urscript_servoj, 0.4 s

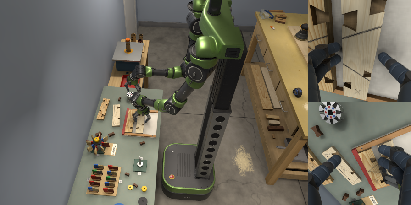R joints -11 -3 102 -21 -64 -147, 505 -175 183, 0 0 -100, -95 32 0, 62, tips 0 -40 145, 12 39 147, -12 39 147. L joints -32 14 57 15 -97 30, 428 -13 36, 18 0 -98, -98 0 -18, 63, tips 0 40 145, 12 -40 146, -12 -39 146. Torso joints 845. Base. Camera 252 1235 1575, 4 -68 -73, -100 -7 1
servoj([-0.1908, -0.0544, 1.7842, -0.3619, -1.1250, -2.5651]) # right
rq_move(130) # right
set_thumb([0.000, -0.040, 0.145]) # right
set_index([0.012, 0.039, 0.147]) # right
set_middle([-0.012, 0.039, 0.147]) # right
servoj([-0.5567, 0.2515, 0.9984, 0.2657, -1.6975, 0.5304]) # left
rq_move(129) # left
set_thumb([0.000, 0.040, 0.145]) # left
set_index([0.012, -0.040, 0.146]) # left
set_middle([-0.012, -0.039, 0.146]) # left
set_torso([0.845])
set_base([0.000, 0.000, 0.0000])

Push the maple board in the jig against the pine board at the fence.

servoj([-0.1900, -0.0531, 1.7813, -0.3616, -1.1242, -2.5657]) # right
rq_move(131) # right
servoj([-0.5568, 0.2573, 1.0134, 0.2139, -1.6281, 0.5207]) # left
rq_move(131) # left
set_thumb([0.000, 0.039, 0.145]) # left
set_index([0.012, -0.039, 0.146]) # left
set_middle([-0.012, -0.040, 0.146]) # left
set_base([0.000, 0.000, 0.0001])
